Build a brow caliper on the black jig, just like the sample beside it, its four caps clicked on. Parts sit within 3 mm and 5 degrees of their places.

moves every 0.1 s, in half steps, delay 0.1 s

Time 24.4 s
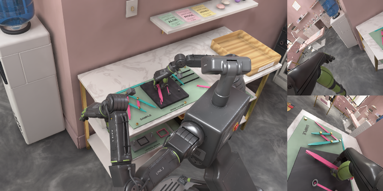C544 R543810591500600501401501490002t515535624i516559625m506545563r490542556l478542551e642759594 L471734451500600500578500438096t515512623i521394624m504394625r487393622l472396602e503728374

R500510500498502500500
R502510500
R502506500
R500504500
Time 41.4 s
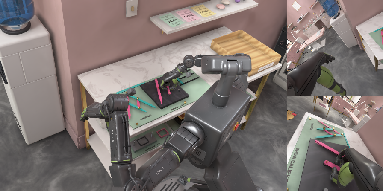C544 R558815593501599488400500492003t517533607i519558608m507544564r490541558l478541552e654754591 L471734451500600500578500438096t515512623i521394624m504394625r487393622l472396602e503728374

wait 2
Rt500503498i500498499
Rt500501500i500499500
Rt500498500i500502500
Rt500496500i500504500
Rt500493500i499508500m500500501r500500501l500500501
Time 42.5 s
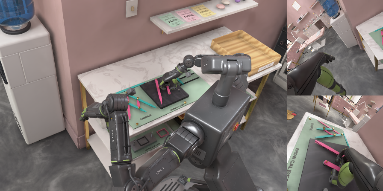C544 R558815593501599489400500492012t517527607i518566608m507544569r490541560l478540556e654754591 L471734451500600500578500438096t515512623i521394624m504394625r487393622l472396602e503728374

R502472500m500500504l500500502
R500452500r500500502l500500502
R500446498r499501503l501499502
R502452498r500500502
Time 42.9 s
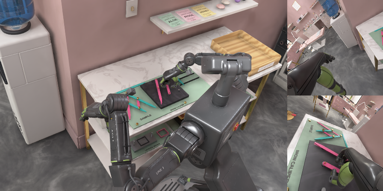C544 R558808593501599489400500492012t517527607i518566608m506544574r491539564l478540559e655751591 L471734451500600500578500438096t515512623i521394624m504394625r487393622l472396602e503728374

R502472500r500501501
R500490500
hold
hold
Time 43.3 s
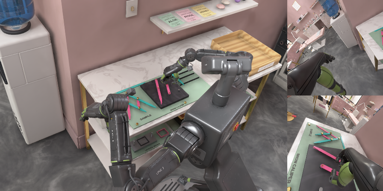C544 R558804593501599489400500492012t517527607i518566608m507544574r490540566l479539560e655750591 L471734451500600500578500438096t515512623i521394624m504394625r487393622l472396602e503728374

Ri500501500
Rt500496505i498506507
Rt500485515i497519516
Rt502471517i498532515
Rt500469511i500531507
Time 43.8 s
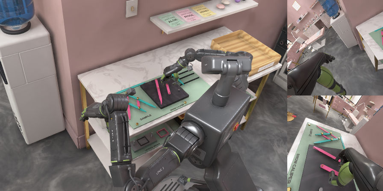C544 R558804593501599489400500492028t518518617i515579621m507544574r490540566l479539560e655750591 L471734451500600500578500438096t515512623i521394624m504394625r487393622l472396602e503728374

Rt499476502
Rt497488499i501507499
Rt497494499
hold
R502498504t499512501i499493502
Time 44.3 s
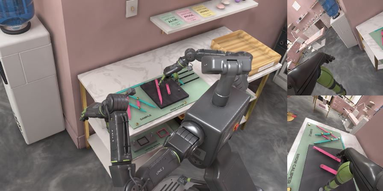C544 R558804593501599489400500492071t515489623i516605624m507544574r490540566l479539560e655750591 L471734451500600500578500438096t515512623i521394624m504394625r487393622l472396602e503728374

R507498514t500516501i499489501
R512498527500498500500t500514501i499489501
R518498537502492500500t500511500i500489500
R521498547502486500500t500513500i500489500
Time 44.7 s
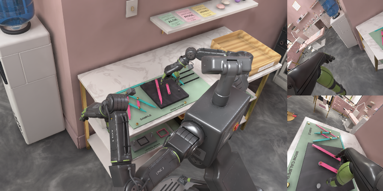C544 R560804598501599489401500490048t515505625i515592625m507544574r490540566l479539560e656750591 L471734451500600500578500438096t515512623i521394624m504394625r487393622l472396602e503728374

R523498550504482500500t500513500i500489500
R523500550504478500500t500511500i500489500
R523498550504478500500t500509500i500489500
R523498550506478502500t500508500i500488500
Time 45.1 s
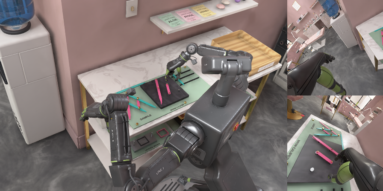C544 R565804609502600492403500475027t515519625i515578626m507544574r490540566l479539560e654751592 L471734451500600500578500438096t515512623i521394624m504394625r487393622l472396602e503728374

R523498550506478502500t500509500i500488500
R523500548506478500500t500502499i500495499
R523500550504478500500i500497500
R521506547504478502500t500501499i500497499
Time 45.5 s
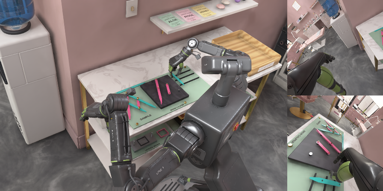C544 R570804620502600496409500459016t515525624i515568625m507544574r490540566l479539560e650753593 L471734451500600500578500438096t515512623i521394624m504394625r487393622l472396602e503728374

R519516543506478502500t501507499i501492499m500500498r500500498l500500498
R518526535506480502500t501508499m500500497r500500497l500500497
R513536521504482500500t500498501i500502501m500500501r500500501l500500501
R505540508502486500500t499500500i500499500m500500501r500500501l500500501
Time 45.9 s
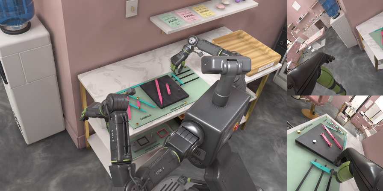C544 R573809628500600499416500446007t516530623i516562625m507544572r490540564l479539558e645756594 L471734451500600500578500438096t515512623i521394624m504394625r487393622l472396602e503728374

R502528502502492500500t499497501i499504501m499500502r500500502l500500502
R502512500
R500502498m500500501
hold
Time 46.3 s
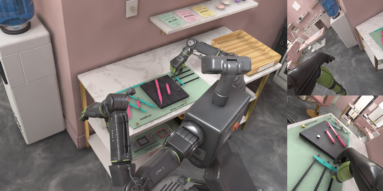C544 R573814629500600500418500443012t515527624i515565626m506544574r490540566l479539560e644758594 L471734451500600500578500438096t515512623i521394624m504394625r487393622l472396602e503728374

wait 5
R500500500
R502504502500504500500
R502506500e504494500
R502506500
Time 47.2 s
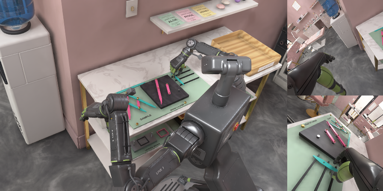C544 R573814629500600500417500445012t515527624i515566626m507544574r490540566l479539560e644758594 L471734451500600500578500438096t515512623i521394624m504394625r487393622l472396602e503728374

R500506500
R500508498
R500508498
R500508498
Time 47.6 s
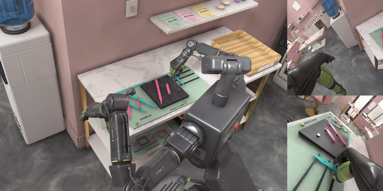C544 R573816629500600500417500445012t515527624i515566626m507544574r490540566l479539560e644758594 L471734451500600500578500438096t515512623i521394624m504394625r487393622l472396602e503728374

R500506500
R502506500
R502504500
R500504498
